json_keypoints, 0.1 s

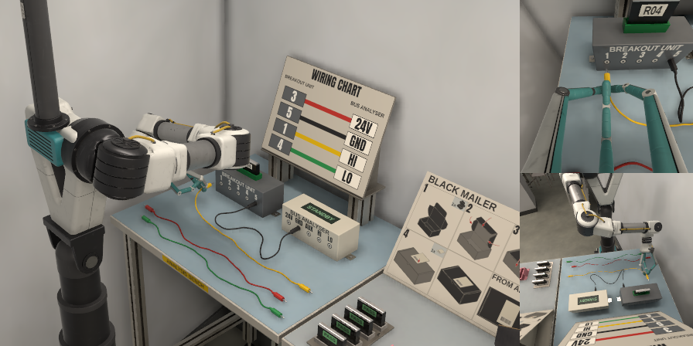R 544 209 901, 70 -2 -71, -38 -86 -35, 14, tips 0 -5 196, 8 8 199, 20 -11 176. Camera -711 -1419 2122, 59 64 -49, 74 -67 1
{"arm": {"points": [459.4, 211.4, 986.7, 550.0, 223.0, 907.1, 537.3, 194.2, 895.5], "thumb": [0.0, -5.4, 196.3], "index": [7.7, 8.2, 198.6], "middle": [19.8, -11.5, 176.0]}}

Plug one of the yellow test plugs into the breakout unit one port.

{"arm": {"points": [474.5, 212.5, 978.3, 562.6, 217.7, 896.3, 554.6, 200.2, 889.2], "thumb": [0.0, 0.8, 194.0], "index": [1.6, -0.5, 195.4], "middle": [19.4, -11.1, 176.7]}}
